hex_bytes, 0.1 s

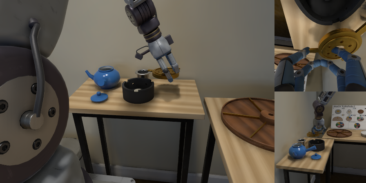R 121 257 661, 45 89 4, -8 0 100, 54, tips 18 -34 146, 18 36 147, -18 6 140, -18 -5 140. Camera 357, -2 45 89, 100 5 0

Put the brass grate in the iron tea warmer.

8E27B075982C7E787BB01800800800800800800800800800800800800
